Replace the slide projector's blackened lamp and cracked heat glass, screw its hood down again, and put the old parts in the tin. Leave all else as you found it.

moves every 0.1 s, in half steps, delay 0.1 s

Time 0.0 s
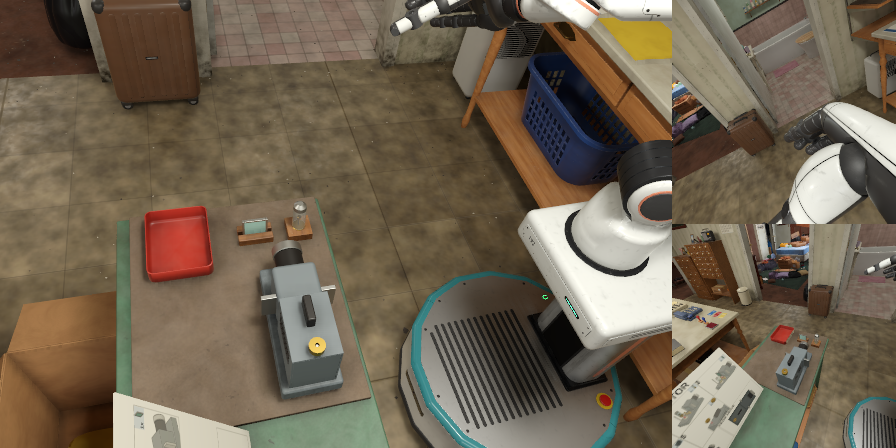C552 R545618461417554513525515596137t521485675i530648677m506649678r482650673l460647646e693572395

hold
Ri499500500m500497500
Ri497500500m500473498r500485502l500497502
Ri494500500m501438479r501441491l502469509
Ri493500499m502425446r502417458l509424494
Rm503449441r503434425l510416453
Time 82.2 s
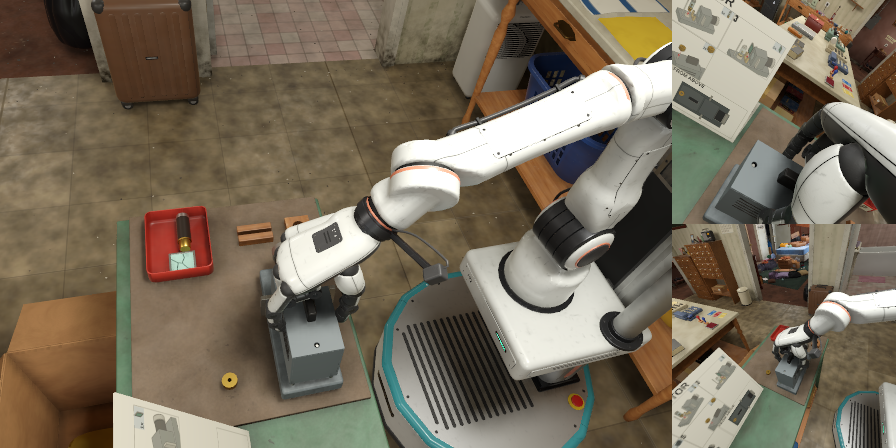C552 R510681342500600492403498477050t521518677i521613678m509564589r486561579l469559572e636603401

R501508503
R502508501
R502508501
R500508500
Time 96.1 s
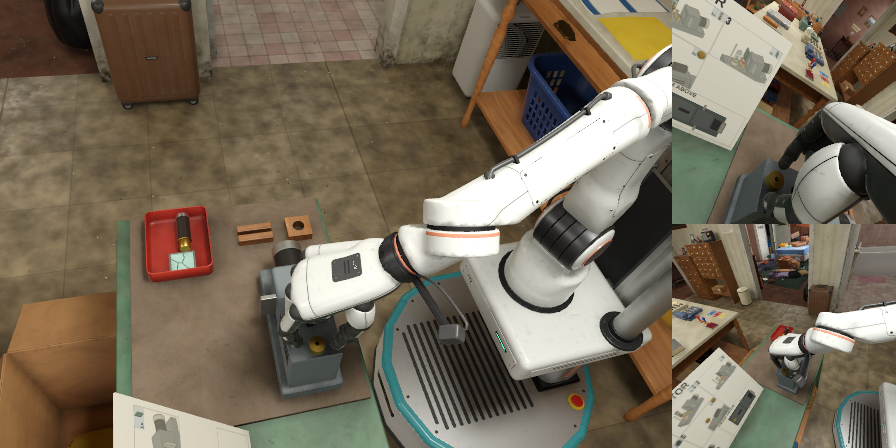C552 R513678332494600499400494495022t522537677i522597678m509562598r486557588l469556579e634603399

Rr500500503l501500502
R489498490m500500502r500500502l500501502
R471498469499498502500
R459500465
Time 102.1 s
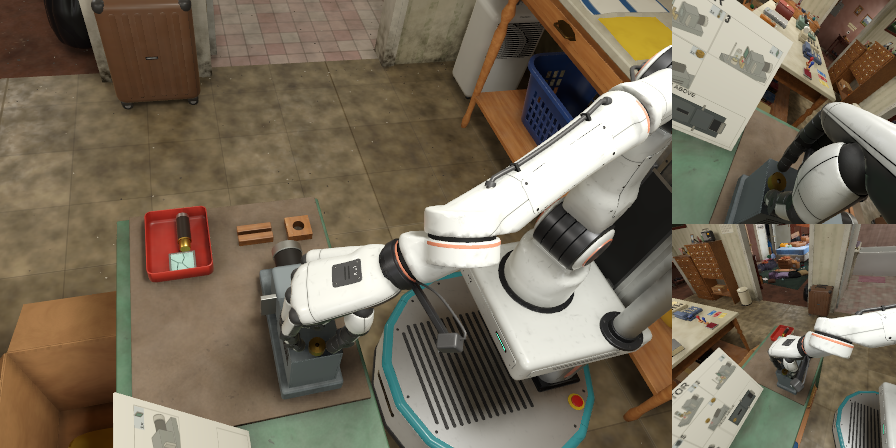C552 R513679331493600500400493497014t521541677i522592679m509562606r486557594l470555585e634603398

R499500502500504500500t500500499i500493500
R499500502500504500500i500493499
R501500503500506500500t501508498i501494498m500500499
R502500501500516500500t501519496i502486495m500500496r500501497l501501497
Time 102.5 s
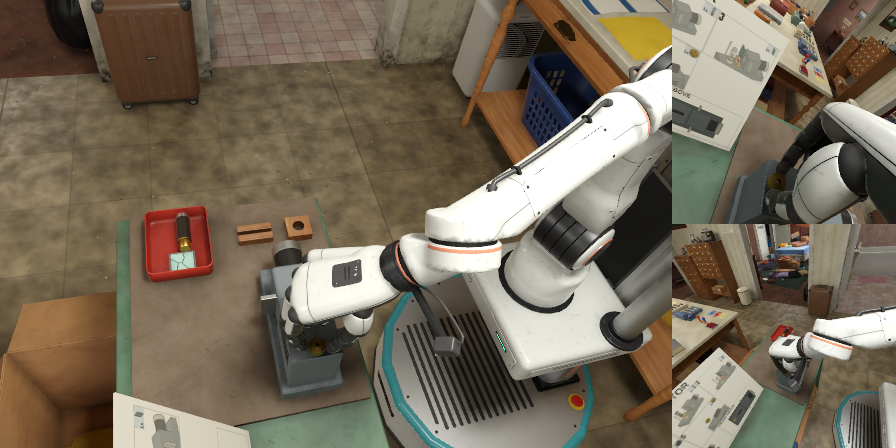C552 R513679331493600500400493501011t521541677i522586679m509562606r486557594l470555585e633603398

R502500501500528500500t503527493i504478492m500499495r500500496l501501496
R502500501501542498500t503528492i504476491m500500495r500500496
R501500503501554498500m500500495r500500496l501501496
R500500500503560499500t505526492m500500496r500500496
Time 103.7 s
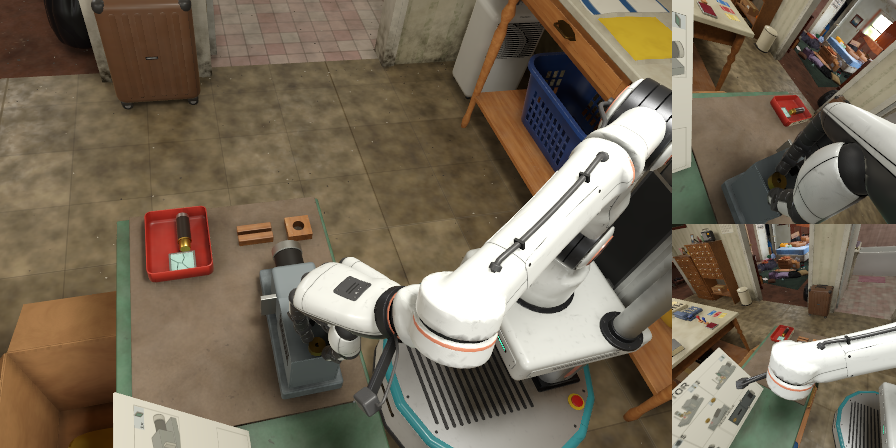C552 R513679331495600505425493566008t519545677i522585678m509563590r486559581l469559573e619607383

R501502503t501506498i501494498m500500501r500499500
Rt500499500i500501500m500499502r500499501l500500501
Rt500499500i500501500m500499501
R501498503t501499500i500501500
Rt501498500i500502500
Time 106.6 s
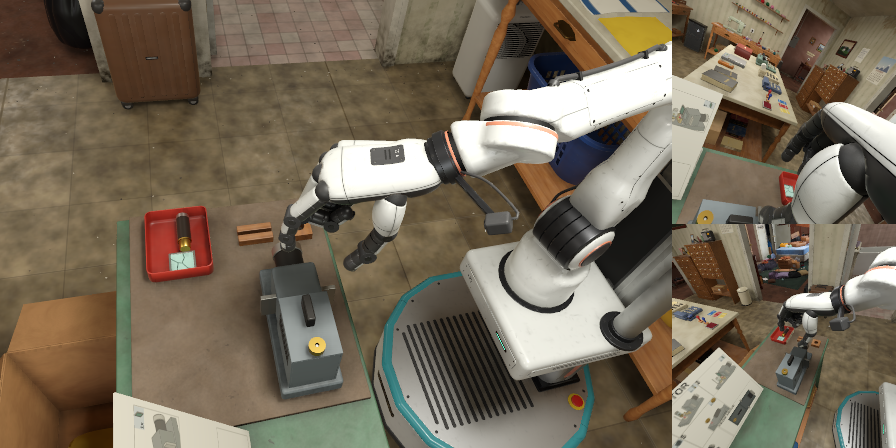C552 R512644349470595488405470508045t521520677i521612679m508561605r486557593l470555585e653604410

hold
hold
hold
hold
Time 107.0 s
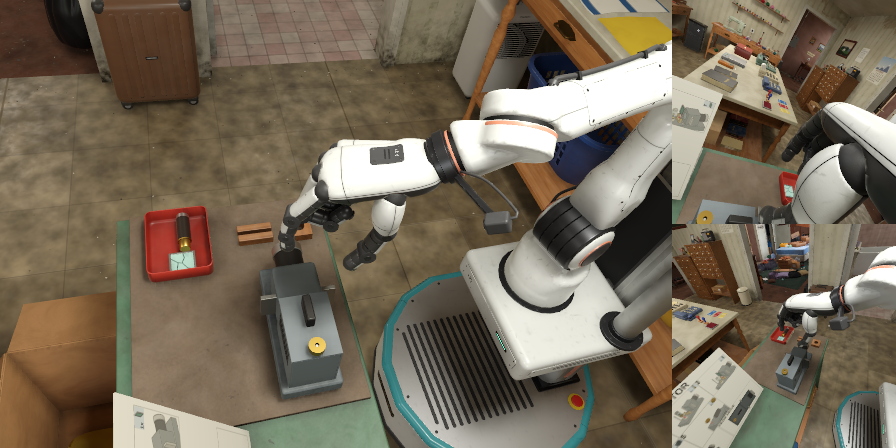C552 R511644349470595488405470508045t521520677i521612679m508561605r486557593l470555585e653604410

hold
hold
hold
hold
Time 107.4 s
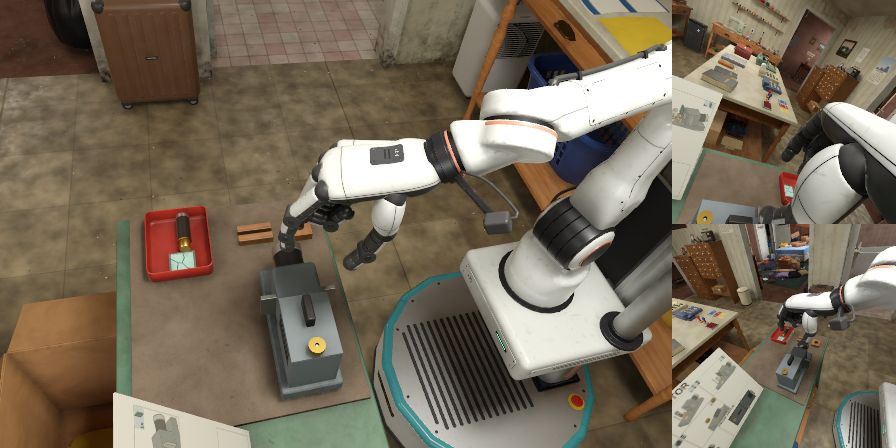C552 R511644349470595488405470508045t521520677i521612679m508561605r486557593l470555585e653604410

done
